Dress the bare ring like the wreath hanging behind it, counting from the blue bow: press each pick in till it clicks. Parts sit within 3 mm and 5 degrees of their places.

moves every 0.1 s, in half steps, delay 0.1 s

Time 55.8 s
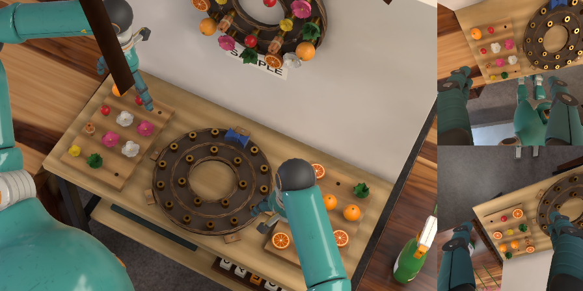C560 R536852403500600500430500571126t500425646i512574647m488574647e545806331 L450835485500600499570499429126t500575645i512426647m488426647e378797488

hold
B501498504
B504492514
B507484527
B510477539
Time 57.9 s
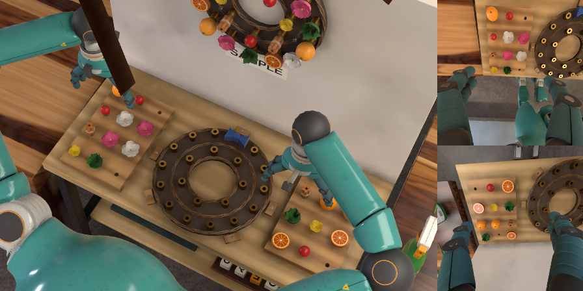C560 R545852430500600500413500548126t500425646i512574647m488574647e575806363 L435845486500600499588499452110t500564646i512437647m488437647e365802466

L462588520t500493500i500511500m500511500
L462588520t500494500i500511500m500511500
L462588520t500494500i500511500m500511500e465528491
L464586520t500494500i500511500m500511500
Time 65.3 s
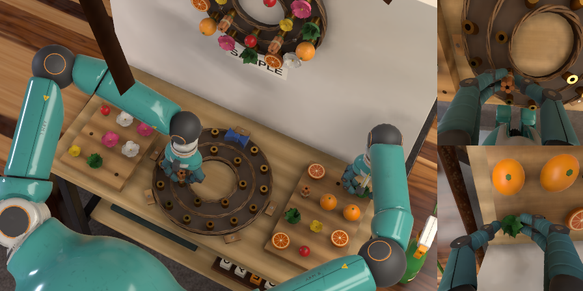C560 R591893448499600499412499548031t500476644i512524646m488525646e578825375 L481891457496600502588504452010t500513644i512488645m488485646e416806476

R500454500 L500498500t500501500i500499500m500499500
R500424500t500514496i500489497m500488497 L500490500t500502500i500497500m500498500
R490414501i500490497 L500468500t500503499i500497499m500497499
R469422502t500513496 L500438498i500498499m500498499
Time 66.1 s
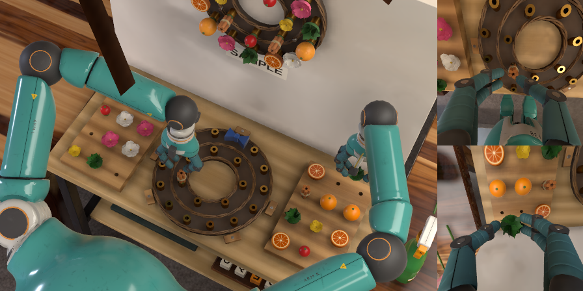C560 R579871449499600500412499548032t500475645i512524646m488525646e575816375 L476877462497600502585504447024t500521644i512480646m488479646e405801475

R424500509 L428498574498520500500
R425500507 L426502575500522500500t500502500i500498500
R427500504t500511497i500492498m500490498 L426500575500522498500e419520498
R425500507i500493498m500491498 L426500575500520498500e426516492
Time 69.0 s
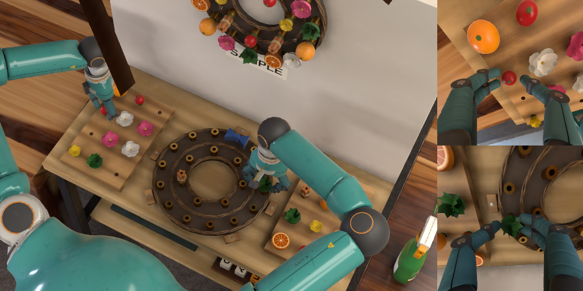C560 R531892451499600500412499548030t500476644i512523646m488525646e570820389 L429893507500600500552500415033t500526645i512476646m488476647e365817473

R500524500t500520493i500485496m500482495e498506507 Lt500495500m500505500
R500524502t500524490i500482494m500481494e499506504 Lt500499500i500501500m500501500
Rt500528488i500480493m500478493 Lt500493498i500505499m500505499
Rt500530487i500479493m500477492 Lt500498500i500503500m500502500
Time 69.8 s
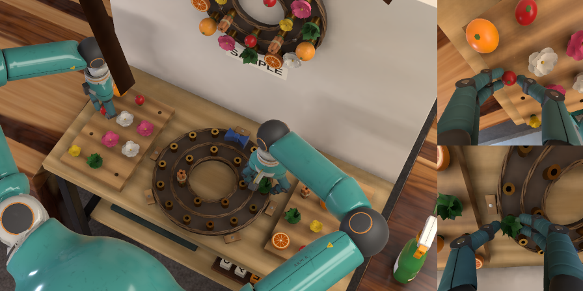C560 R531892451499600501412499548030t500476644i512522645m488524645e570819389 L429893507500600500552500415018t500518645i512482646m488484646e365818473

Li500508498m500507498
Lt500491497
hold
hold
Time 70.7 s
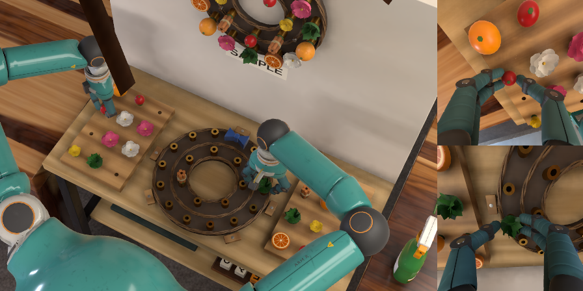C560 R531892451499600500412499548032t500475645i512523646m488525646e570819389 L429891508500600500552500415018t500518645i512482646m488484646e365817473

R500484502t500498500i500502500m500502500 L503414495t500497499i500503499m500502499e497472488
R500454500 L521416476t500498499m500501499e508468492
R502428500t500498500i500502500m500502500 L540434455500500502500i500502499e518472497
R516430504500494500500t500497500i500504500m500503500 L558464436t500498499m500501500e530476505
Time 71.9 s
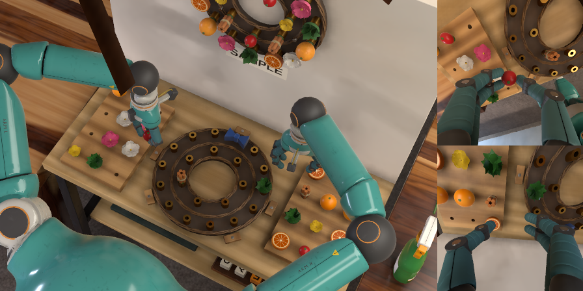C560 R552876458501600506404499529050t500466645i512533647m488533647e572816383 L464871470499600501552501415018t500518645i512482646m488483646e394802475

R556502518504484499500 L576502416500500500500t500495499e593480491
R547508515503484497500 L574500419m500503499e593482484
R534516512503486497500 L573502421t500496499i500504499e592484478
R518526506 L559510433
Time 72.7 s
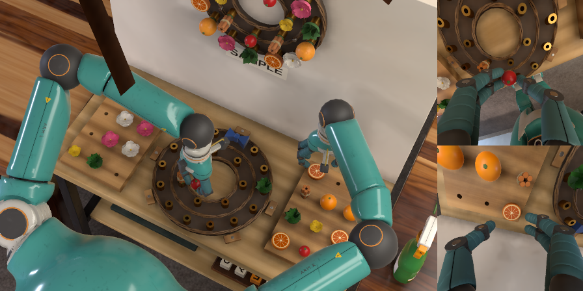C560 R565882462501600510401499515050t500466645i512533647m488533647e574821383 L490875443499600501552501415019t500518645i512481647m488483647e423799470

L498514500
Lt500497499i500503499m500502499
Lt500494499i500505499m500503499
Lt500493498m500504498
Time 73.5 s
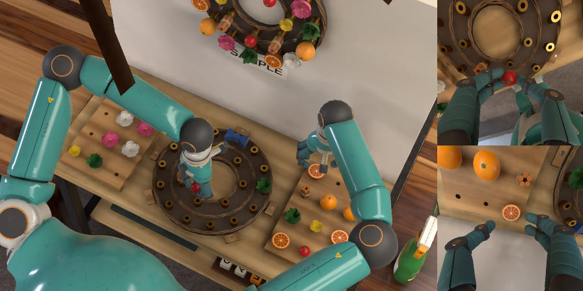C560 R564882462501600510401499515050t500466645i512533647m488533647e574821383 L489878443499600500552501415018t500518645i512482647m488484646e423800471

L500500498
Lt500498499m500501499
Li500502499
Lt500499499
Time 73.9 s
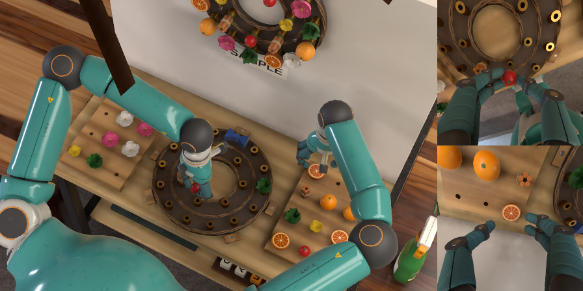C560 R564882462501600510401499515050t500466645i512533647m488533647e574821383 L489878443499600500552501415019t500518645i512482647m488483646e423800471

Lt500497499m500501500
R500512500 L500508500502500500500t500494498i500505498m500503499
R500532500 L502524500t500492498i500506498m500505499
R500544500 L504536501i500507498
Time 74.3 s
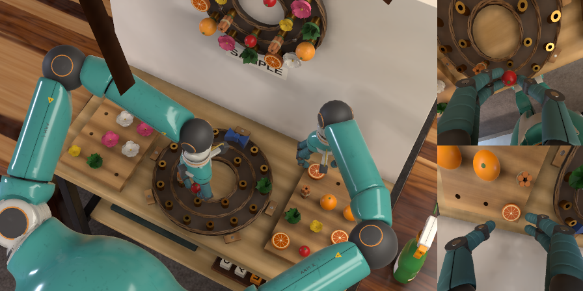C560 R564884462501599510401500515050t500466645i512533647m488533647e574822383 L489879443500600501552501415018t500518645i512482646m488483646e424801471

R500540502e500508502 L504540501
R498532500e499504504 L500536502t500488495i500511496m500509497
R498520500e500506502 L498528500t500481491i500516494m500514494e508506500
R500514500 L500524500t500482492m500514495
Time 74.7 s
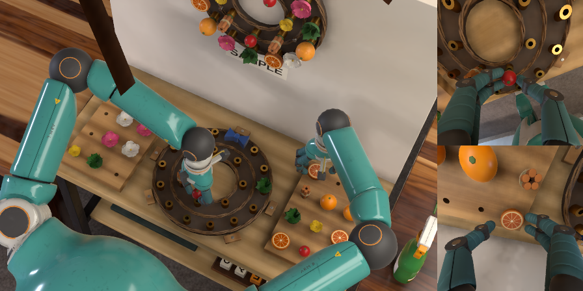C560 R564892462501600510401500515050t500466645i512533647m488533647e574824384 L490887443500600501552501415017t500517645i512482646m488484646e426804472

R500508500 L502524500t500482492
R500506500t500505500i500495500m500495500 L500526500t500481492i500517494m500514495
L500524500t500486495i500512496m500510497
Rt500505500i500495500m500495500 L500524500i500513496
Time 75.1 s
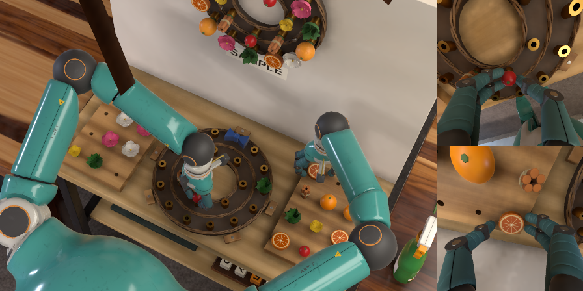C560 R564894462501600510401500515046t500468646i512531647m488531647e574825384 L490891443500600501552501415016t500516644i512483646m488485646e428805472

Rt500503499i500497499m500497499 Lt500484494m500512496
Rt500511497i500491498m500491498 Lt500482492i500515495m500514495
Rt500503499i500498499m500497499 Lt500481491i500516494m500515494
Rt500507499i500495499m500494499
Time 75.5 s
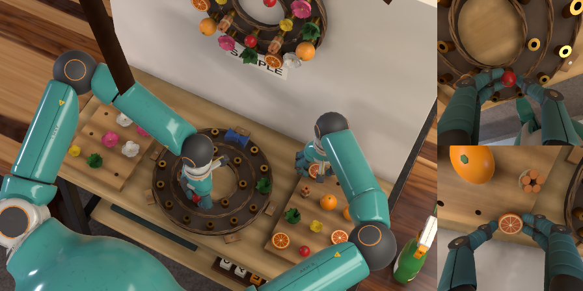C560 R564894462501599510401500515036t500473645i512526646m488527646e574825384 L490892443500600502552501415015t500516644i512482646m488485646e428806472

Rt500512497i500491498m500490498 L500514502t500481491i500517494m500516494
Rt500513497 L500504500t500479491i500518494m500517494
R502494501i500491498m500490498 L500500500t500489496i500509497m500509497
R502480500t500508498i500494499m500492499 L500500500t500500499i500501500m500501500
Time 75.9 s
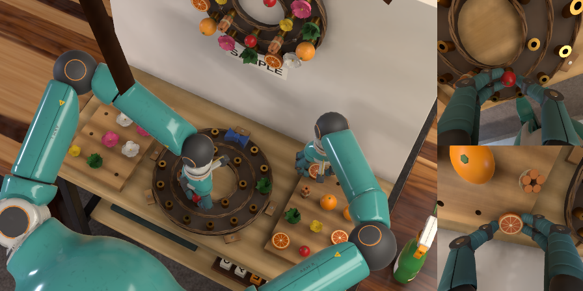C560 R564894462501600510401500515035t500474645i512526646m488526646e574825384 L490892443500600502552501415015t500516644i512482646m488484646e428806472

R500454500t500505499i500496500m500495499 L500496500t500501500i500499500m500499500
R500424500t500504499 L500490500t500502500i500498500m500497500
R490412501500498498500t500503499i500497499m500496499 L500468500t500502500i500497500m500497500
R473420501500494498500m500497499 L500436500
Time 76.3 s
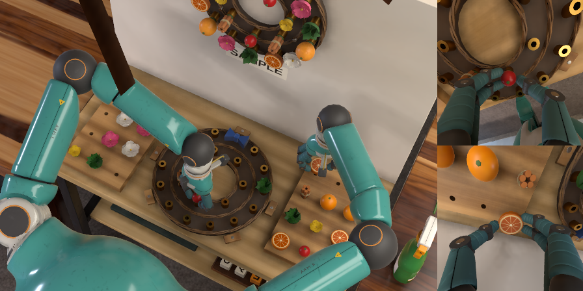C560 R564881462501599510401500515036t500473645i512526647m488527647e573819383 L490890443499600501552501415021t500518645i512479646m488482646e427804472

R456446505500490500500t500503499i500498499e486472510 L489428507500504500500t500505500i500497500m500495500
R442478509500486500500e486482516 L471444524500508500500t500505500i500497500m500495500
R437498512500486500500t500505499i500497500m500496499e486494524 L451468542498512500500t500510501i500493500m500491500
R436502516500486500500t500506499m500495499e483496529 L435486554498516500500t500509501i500493500m500492500
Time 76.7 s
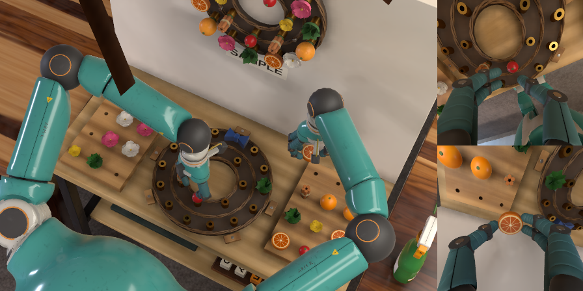C560 R554872464501599510400500507037t500472645i512526646m488527646e570816386 L486877447500600501548501412029t500523644i512477646m488477646e416800473

R439500520500486500500i500496499e481496532 L429496560500516500500e411508517
R442500523500486500500e478498535 L425500563500516502500e410510513
R445500529500486502500e475500538 L427500562499516502500e411514508
R447500534500486502500t500505499i500497499m500496499 L427502562498516500500
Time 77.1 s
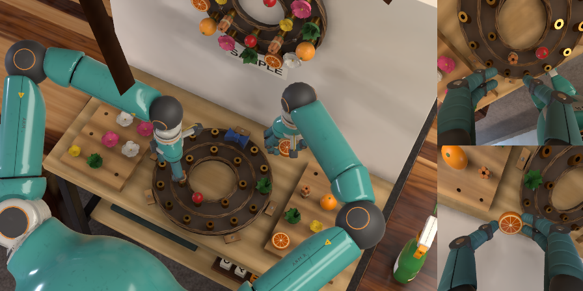C560 R541872468500599510400500496036t500473645i512526646m488527646e565815393 L470876460500600501537501407043t500531645i512470646m488470646e396803476

R450502538500486500500 L427502562500516500500
R453500543500486500500t500504499i500498500 L427500562500516500500
R459504540500486500500 L436504556500516500500
R467512533500488500500 L449512544500514500500
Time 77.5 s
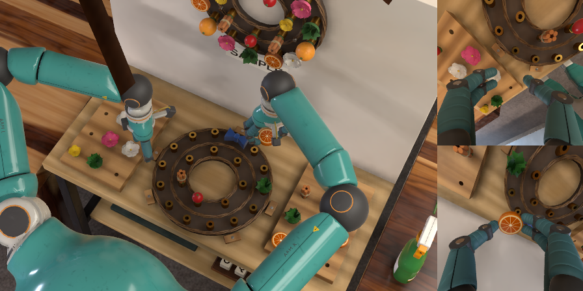C560 R530872477498599510401500486037t500472645i512526646m488527646e558816403 L454876473501600500526500403044t500531645i512470646m488470646e378808475

R481522521500492500500 L466520529500510502500e471506493
R492528510 L487526512e492506500
R500526502 L500524502e501506504
R502518500 L502518500
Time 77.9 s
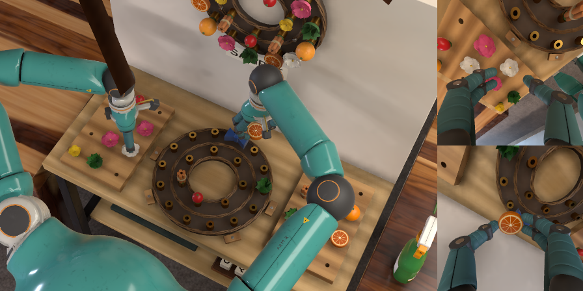C560 R526877481498600510402500481037t500472645i512526647m488527646e556819406 L447881478500600500520500402044t500531645i512470646m488470646e374810474

R500508500 L500508500
hold
hold
hold
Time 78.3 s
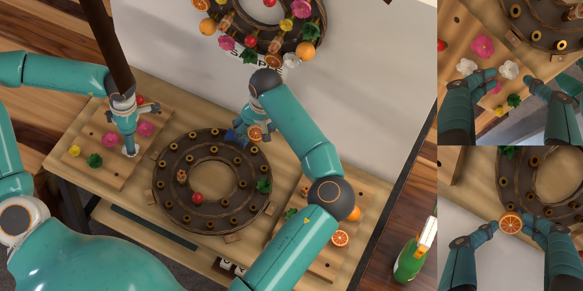C560 R526879481498599510402500481037t500472645i512526647m488527646e556820406 L447882478500600500520500402044t500531645i512470646m488470646e374810475

R500520494t500505499i500496499 L502520500
R501538487e511508493 L501538498498502500500
R502544491 L500542500
R501536498t500507498i500495499m500494499 L500534500t500496500i500504500m500503500
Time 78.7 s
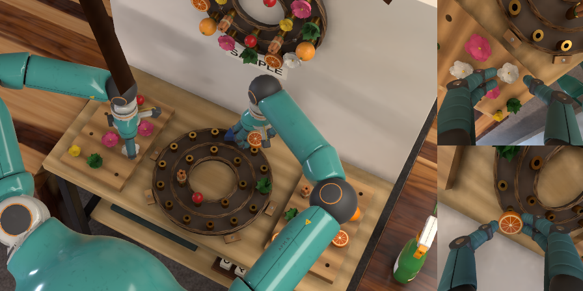C560 R526885479498599510402500481036t500473645i512526646m488527646e557821405 L448889478500600499519499402044t500531645i512470646m488470646e376813476

R500532500t500514496i500490497m500489497 L500526500t500495500m500504500
R500526500t500521492i500484495m500484495 L500518500t500495500i500504500
R500526500t500521493 L500512500t500496500i500504500m500504500
R500526502t500515495i500488497m500487497 L500506500t500499500i500500501m500500501
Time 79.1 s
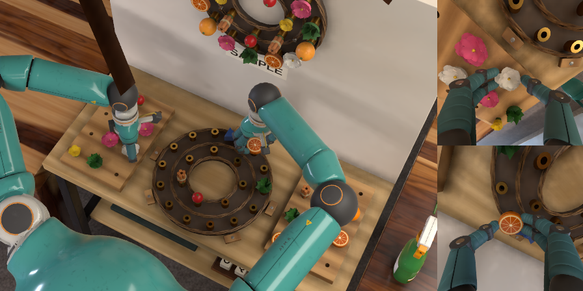C560 R527891479498600510402500481034t500474645i512525646m488526646e558825406 L448893478500600499519499402034t500526645i512474646m488474646e376814477

R500524502 Lt500493498i500505499m500505499
R500526500t500516495 Lt500485495i500511497m500511497
R500526500t500518494i500486496m500485496 Lt500481493i500515495m500515495
Rt500522493i500484496m500483496 Lt500484494i500512496m500512496
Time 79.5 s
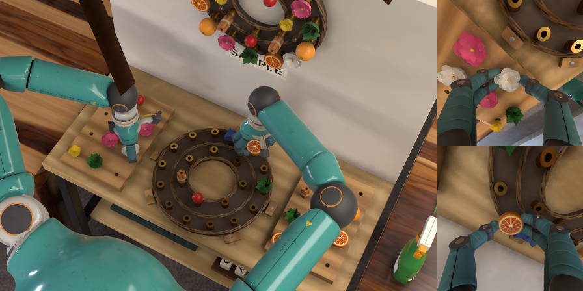C560 R526893479498599511402500481034t500474644i512525645m488525646e558826406 L448893477500600500519500402029t500522644i512476646m488476646e376814477

R500516500t500523492i500483496m500482495 Lt500486495i500512497m500512497
R500508500t500518494i500487497m500486496 Lt500487496m500511498
R500506500t500506498i500495499m500495499 L500488502i500510497
R500502500t500499500i500501500m500501500 L500468502t500488497m500510498
R500496500t500498500i500502500m500502500 L500438500t500489497i500509498m500509498
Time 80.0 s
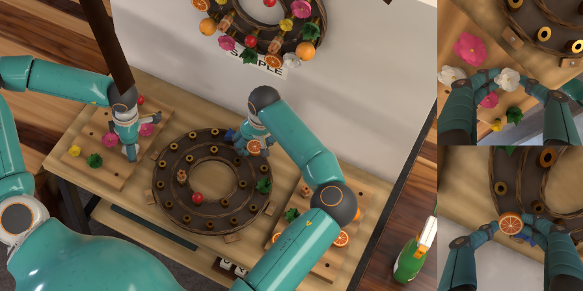C560 R526893479498599510402500481035t500473645i512525646m488526646e558826406 L448891478500600499519499402030t500523645i512476646m488476646e376814476

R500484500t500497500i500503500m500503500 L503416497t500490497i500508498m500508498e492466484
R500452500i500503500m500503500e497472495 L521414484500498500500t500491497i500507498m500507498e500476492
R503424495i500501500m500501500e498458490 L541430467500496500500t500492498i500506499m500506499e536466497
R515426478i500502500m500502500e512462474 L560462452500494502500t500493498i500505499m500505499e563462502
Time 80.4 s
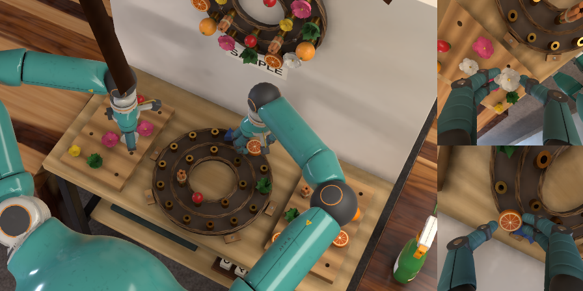C560 R526886479498599510402500481041t500470645i512529646m488529646e558821405 L451875475501600499520499402030t500523645i512476646m488476646e378807474

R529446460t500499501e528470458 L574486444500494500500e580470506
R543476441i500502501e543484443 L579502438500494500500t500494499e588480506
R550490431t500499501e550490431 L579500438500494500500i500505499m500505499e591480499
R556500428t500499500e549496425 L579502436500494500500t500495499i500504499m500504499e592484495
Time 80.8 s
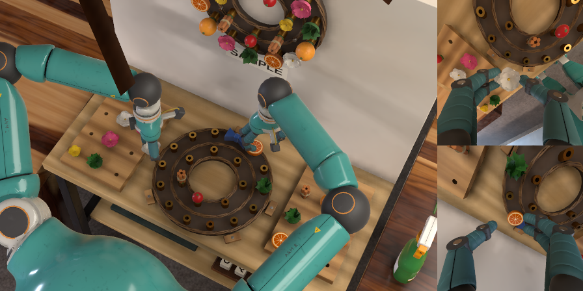C560 R533876469498599510402500481044t500469645i512530646m488530646e566816393 L467871463500600500524500403031t500523645i512476646m488476647e397801475

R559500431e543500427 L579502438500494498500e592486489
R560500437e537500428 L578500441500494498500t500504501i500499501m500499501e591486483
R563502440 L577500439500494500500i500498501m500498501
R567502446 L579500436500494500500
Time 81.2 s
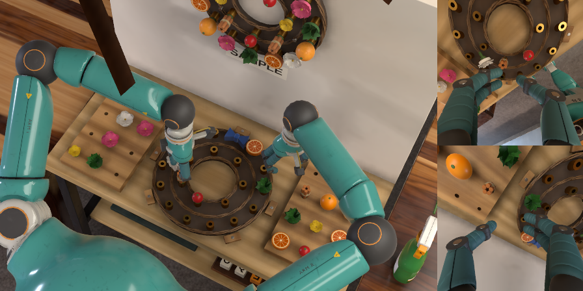C560 R546876455498599510402500481045t500468645i512531647m488530646e575817377 L484871450500600500529500404025t500521645i512479646m488478646e417798472

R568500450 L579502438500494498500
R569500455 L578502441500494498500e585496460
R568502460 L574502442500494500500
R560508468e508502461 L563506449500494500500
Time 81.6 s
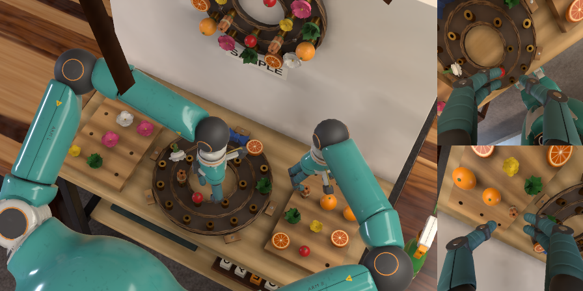C560 R561876444498599510402500481045t500468645i512531647m488530646e579819364 L502872437500600499533499406029t500524646i512478646m488477647e437798463

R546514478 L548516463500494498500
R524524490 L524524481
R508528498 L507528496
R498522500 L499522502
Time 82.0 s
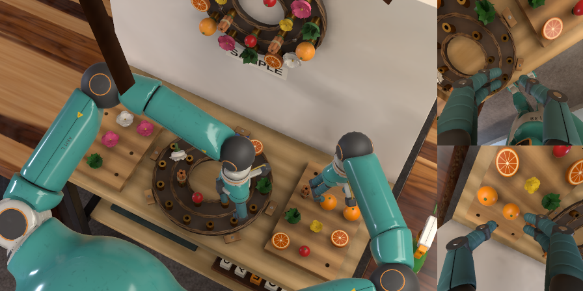C560 R570880440498599510402500481045t500468645i512531647m488530646e580820360 L510875430500600499536499407029t500524646i512478647m488477647e444801460

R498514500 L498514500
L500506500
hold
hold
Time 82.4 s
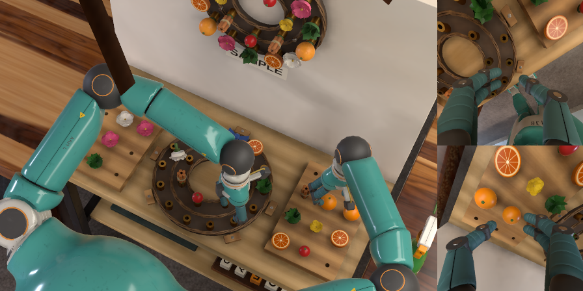C560 R570882440498599510402500481045t500468645i512531647m488530646e581820360 L510878430500600499536499407029t500524646i512478646m488477647e445802460

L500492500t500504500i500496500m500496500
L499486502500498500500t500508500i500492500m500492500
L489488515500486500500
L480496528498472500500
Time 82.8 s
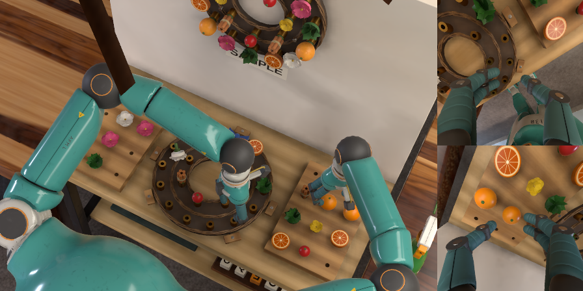C560 R570882440498599510402500481045t500468645i512531647m488530646e581820360 L509876431500600499540499408041t500530646i512472647m488471647e443800461

L477500537496464501500
L477500537496464501500
L477498537498464500500e470488512
R500500500 L477500537499464502500
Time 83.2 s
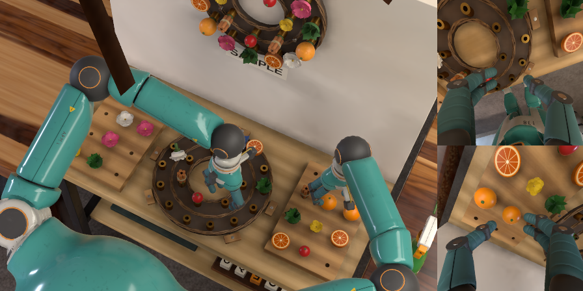C560 R570882440498599510402500481045t500468645i512531647m488530646e581820360 L504876439500600497563498423045t500532646i512470647m488469647e436799465

L478500535498464500500
L476502535498464500500
L477498537498466500500
L477498537499466502500
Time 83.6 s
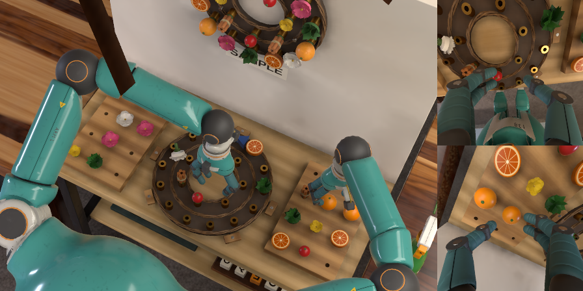C560 R569883440498600510402500481045t500468645i512531647m488530646e580820360 L499876447501600495582497443045t500532646i512470647m488469647e429798468

L477500537497464503500
L477500537496464501500
L477500537498464500500
L478500537498466500500e472492503
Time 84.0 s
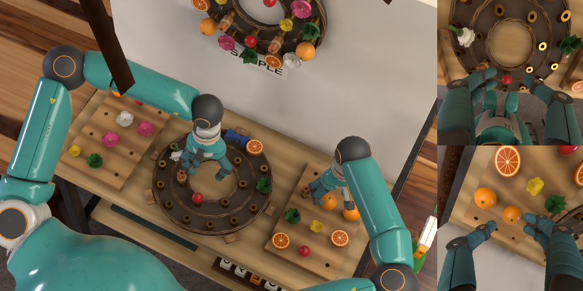C560 R569882440498600510402500481045t500468645i512531647m488530646e580820360 L494876455501600493594497467045t500532646i512470647m488469647e422798470

L478500537498466500500
L478498535498464500500
L476498535498464500500
L477500537499464502500
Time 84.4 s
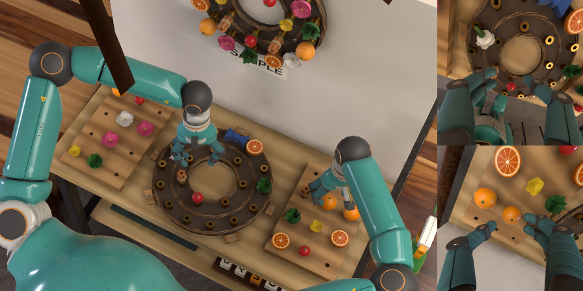C560 R570882440498599510402500481045t500468645i512531647m488530646e581820360 L488876463502600492600497493045t500532646i512470647m488469647e415797471

L477500537499464502500
L477500537498464500500
L477500537498466500500
L477500537496466501500
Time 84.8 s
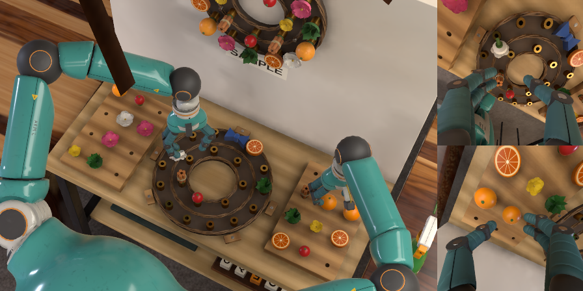C560 R569882440498599510402500481045t500468645i512531647m488530646e581820360 L483876471504600491598498520045t500532646i512470647m488469647e409798472

L477500537496464501500
L479506532498466500500e482498501
L489540519500480502500e497508505
L499570504e515520511
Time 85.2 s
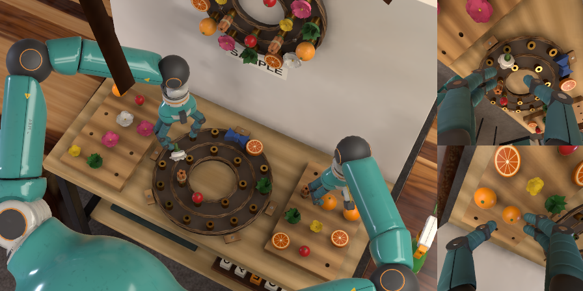C560 R569882440498599510402500481045t500468645i512531647m488530646e580820360 L479879477505599490591500542045t500532646i512470647m488469647e406799473

L501556498500500500500
hold
hold
L500500500
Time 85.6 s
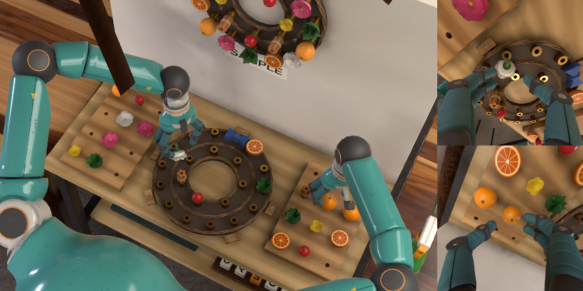C560 R569882440498600510402500481045t500468645i512531647m488530646e580820360 L479886477505599490591500542045t500532646i512470647m488469647e407801475

L500506500499500502500
L499528502493500514500
L495550503490500523500
L496546501492500518500
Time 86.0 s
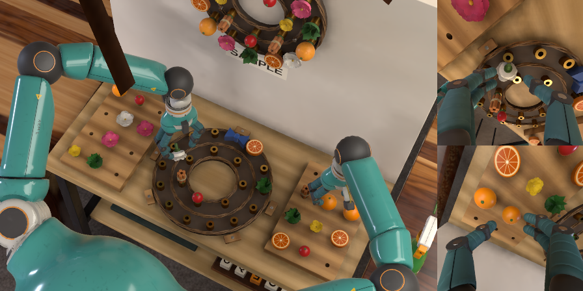C560 R569882440498600510402500481045t500468645i512531647m488530646e580820360 L478892477496599486590510542045t500532646i512470647m488469647e413805476

L497530497
L497516497
L498510499500498500500
L500506500
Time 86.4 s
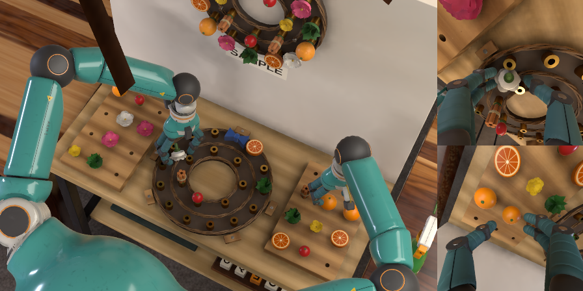C560 R569882440498599510402500481045t500468645i512531647m488530646e580820360 L478897477493599484590513542045t500531646i512470647m488469647e415807477

hold
Lt500496500i500504500m500505500
Lt500495500i500505500
Li500505500m500505500
Lt500495500i500505500m500505500
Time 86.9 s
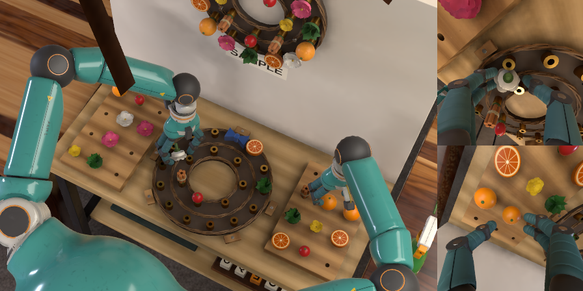C560 R570883440498600510402500481045t500468645i512531647m488530646e581820360 L478897477493599485590513542038t500528645i512473647m488473647e415807477

Lt500495500i500505500m500505500
Lt500492498i500506498m500507498
Lt500482494i500513496m500513496
Lt500476490i500518493m500517493
